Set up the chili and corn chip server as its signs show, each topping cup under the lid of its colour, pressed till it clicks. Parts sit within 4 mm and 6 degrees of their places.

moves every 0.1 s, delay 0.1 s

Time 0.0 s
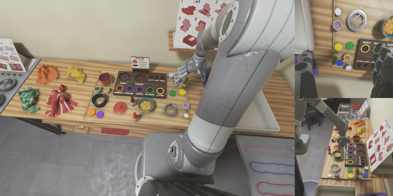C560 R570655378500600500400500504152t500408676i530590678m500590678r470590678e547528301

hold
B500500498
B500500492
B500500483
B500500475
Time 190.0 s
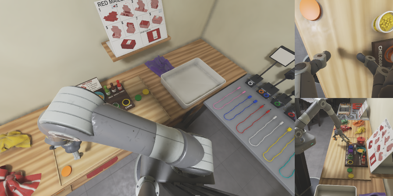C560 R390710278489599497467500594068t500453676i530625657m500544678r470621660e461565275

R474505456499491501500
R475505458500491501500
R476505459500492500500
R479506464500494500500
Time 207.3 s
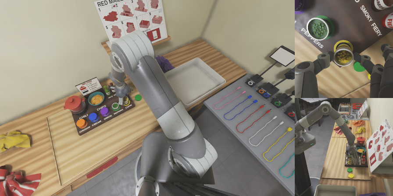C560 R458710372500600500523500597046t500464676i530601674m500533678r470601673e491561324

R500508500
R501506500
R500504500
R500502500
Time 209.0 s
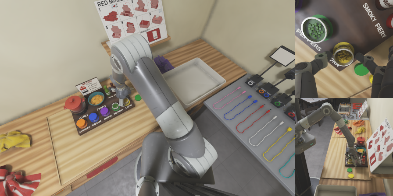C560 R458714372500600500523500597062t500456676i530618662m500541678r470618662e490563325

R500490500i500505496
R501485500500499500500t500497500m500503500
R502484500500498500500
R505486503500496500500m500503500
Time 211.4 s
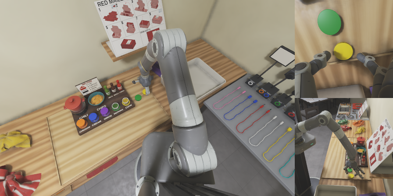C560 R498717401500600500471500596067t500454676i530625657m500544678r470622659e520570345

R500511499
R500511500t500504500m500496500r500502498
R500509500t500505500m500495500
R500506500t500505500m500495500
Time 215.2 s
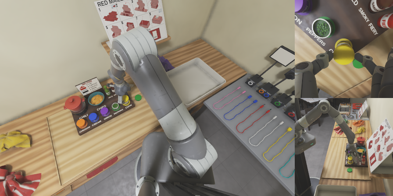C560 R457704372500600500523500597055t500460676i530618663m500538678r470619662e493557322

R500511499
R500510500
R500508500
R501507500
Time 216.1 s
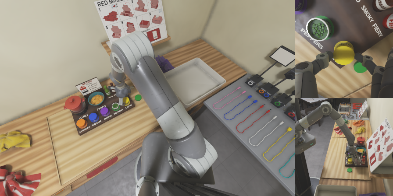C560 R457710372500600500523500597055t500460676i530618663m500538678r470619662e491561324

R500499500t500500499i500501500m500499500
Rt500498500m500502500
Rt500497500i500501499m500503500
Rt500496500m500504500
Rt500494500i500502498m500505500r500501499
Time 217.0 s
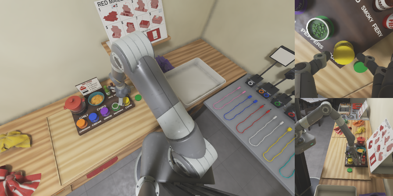C560 R458709372500600500523500597067t500454676i530623659m500544678r470623658e491561324

R500490499
R499487497i500501499r500501499
R499487494
R497491488
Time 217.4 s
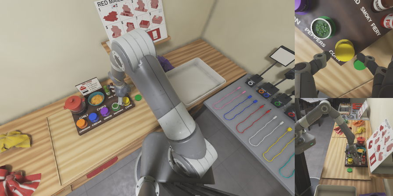C560 R457704370500600500523500597067t500454676i530624658m500544678r470624657e493557321

R496496481
R495500480i500502498
R496505482
R498508489
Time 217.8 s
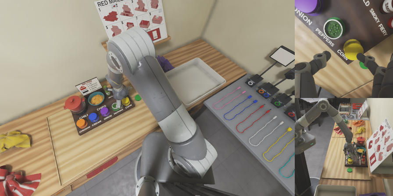C560 R455704362500600501523500597067t500454676i530623659m500544678r470624657e491555317

R499509496
R500509499
R500507500
R500507499
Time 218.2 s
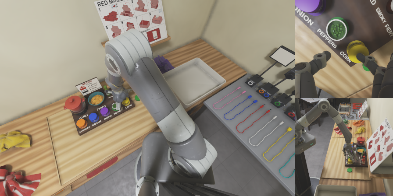C560 R455707362500600501523499597067t500454676i530623659m500544677r470624657e489556318

R500509499
R500511499
R500512499m500502502
R500512498
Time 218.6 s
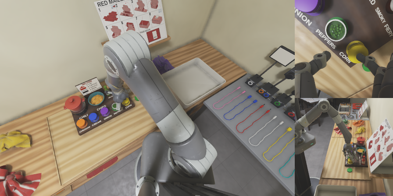C560 R455708362500600503523497597066t500454676i530623659m500543676r470624657e488557317

R500511498m500503503
Rm500504504
hold
R500510498m500505505
R500505498
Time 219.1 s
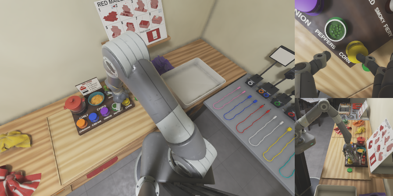C560 R454708362500600504523496597066t500454676i530623659m500543676r470624657e487557317

R500499498m500506505
R501494500
R503490503
R508490508m500500499
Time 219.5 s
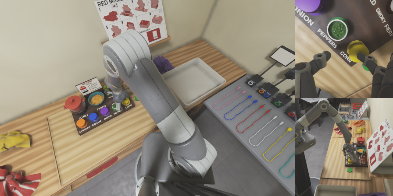C560 R455706361500600502523498597071t500454676i530623659m500548681r470624657e490554316

R514494513m500497497
R521500519m500497497
R526504524m500498498
R530508527
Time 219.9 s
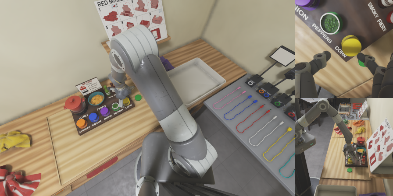C560 R463704368500600500523500597068t500454676i530623659m500545678r470624657e496555322

R533512529
R531514527
R527514524
R521515518
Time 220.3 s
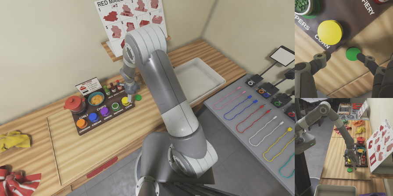C560 R476710380500600500523500597067t500454676i530623659m500544678r470624657e503560331

R514515513
R508514508
R504511504
R502506501
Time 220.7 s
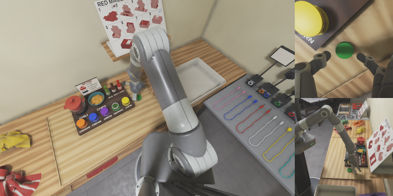C560 R482716385500600500523500597067t500454676i530623659m500544678r470624657e504565336

hold
hold
hold
R499504500
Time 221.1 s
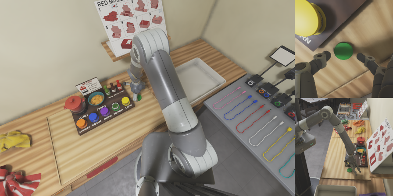C560 R482717386500600500523500597067t500454676i530623659m500544678r470624657e504565336

R499508501
R499511501
R500511500t500504500i500502498m500496500
R500509500t500505500m500495500
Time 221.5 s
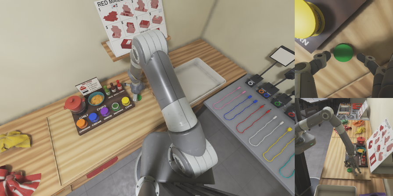C560 R482721386500600500523500597067t500454676i530623659m500544678r470624657e503568338

R500506500m500495500
R500503500t500505500m500495500
Rt500505500m500495500
Rt500505500m500495500
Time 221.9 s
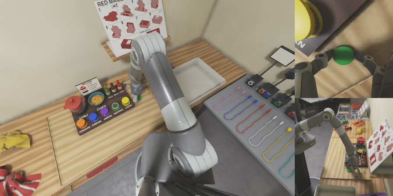C560 R482723386500600500523500597057t500459676i530622660m500539678r470624657e503570338

Rt500501500m500499500
Rt500501500i500501499m500497500r500498502
Ri500499500r500497503
Ri500499501m500496499r500496504
Rr500495505
Ri500502499r500494505
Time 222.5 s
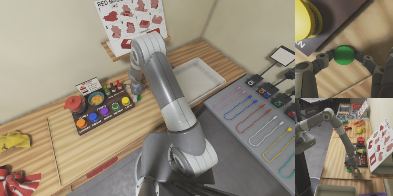C560 R482723386500600500523500597055t500460676i530618663m500539678r470622660e503569338

Rt500502500r500496503
R500499500r500499500
R500494500i500498501r500499500
R500488499i500497502r500499501
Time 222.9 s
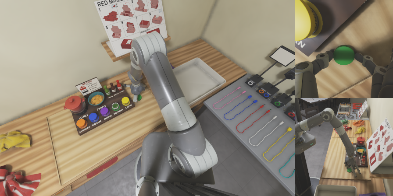C560 R482722386500600500523500597055t500460676i530619661m500538678r470617663e503569338

R498479498i500496503
R495472497
R488468493
R480467488
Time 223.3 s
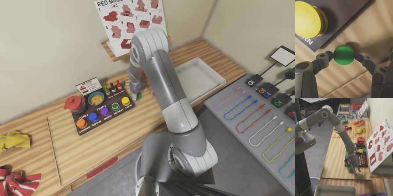C560 R480712384500600500523500597055t500460676i530615664m500538678r470616664e503560332

R471470484
R464477479
R460484476
R459489475
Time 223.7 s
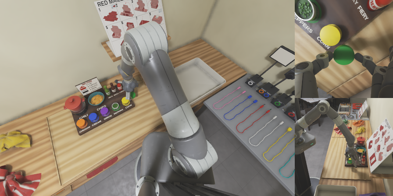C560 R466700377500600501523500597055t500460676i530615665m500538678r470616664e497554322

R458492476
R459493476
R464495479
R470498482
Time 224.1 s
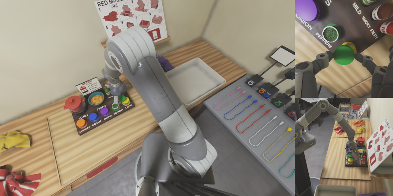C560 R448697366500600500523500597055t500460676i530615665m500538678r470616664e489554314

R478506487
R485512491
R493514495
R497511499
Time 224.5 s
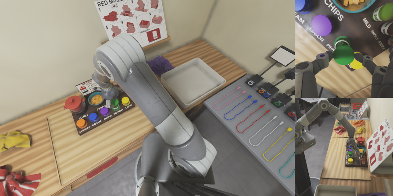C560 R439700360500600500523500597055t500460676i530615665m500538678r470616664e484557313

R500506500
R500502500
hold
hold
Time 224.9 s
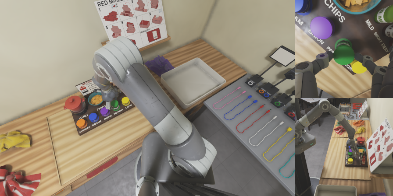C560 R438702360500600500523500597055t500460676i530615665m500538678r470616664e483558314

R500503499
R500506499
R500509499
R500511499
R501511499
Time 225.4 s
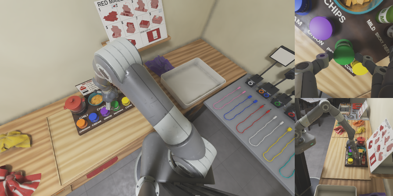C560 R438706360500600500523500597055t500460676i530615665m500538678r470616664e482561315

R501509500
R500506501
R500505500
hold
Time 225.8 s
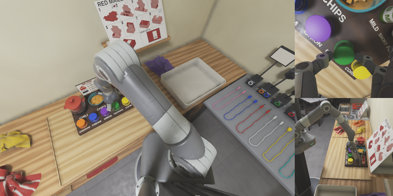C560 R438709360500600500523500597055t500460676i530615665m500538678r470616664e481563316

hold
hold
Rt500501500m500498500
R500499500t500501500m500500501
Rt500498500m500502500
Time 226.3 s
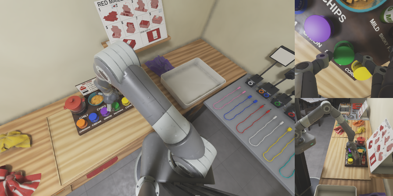C560 R438710360500600500523500597055t500460676i530615665m500538678r470616664e481563316

Rt500497500m500503500
Rt500495500m500504499
Rt500494500i500503498m500504500r500502498
Ri500506495m500503500r500506495
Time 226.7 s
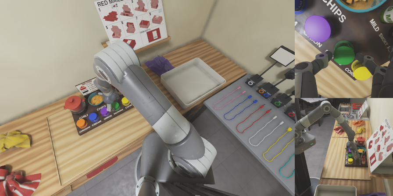C560 R438709360500600500523500597062t500457676i530615665m500542678r470616664e481563316

Ri500507494r500507494
R500499500i500506495r500506495
R500495500m500501500r500504497
R501490500i500503498r500503498
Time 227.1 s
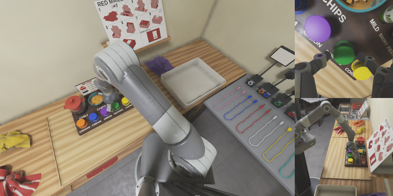C560 R438709360500600500523500597067t500454676i530623659m500544678r470622659e481562315

R500487498
R499487494
R497490487
R496495481
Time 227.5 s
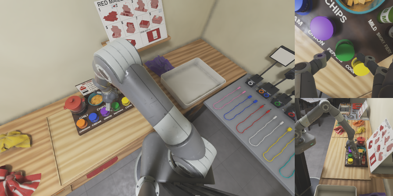C560 R438704358500600500523500597068t500453676i530625657m500544678r470624658e482558312

R496501480
R496506483
R498509490
R499509496
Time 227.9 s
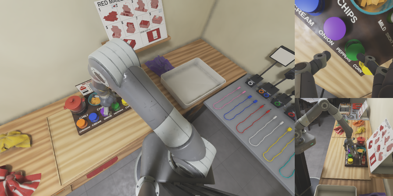C560 R436705350500600500523500597068t500453676i530625657m500544678r470623658e480558309

R500508499
R500506500
R500507499
R500509499
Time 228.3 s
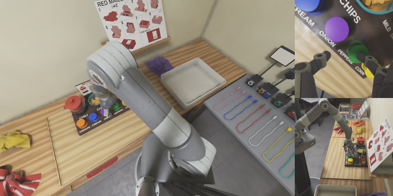C560 R436707350500600501523499597067t500453676i530625657m500544677r470623658e479559309

R500510499
R500512499498500500500m500502502
Rm500503503
hold
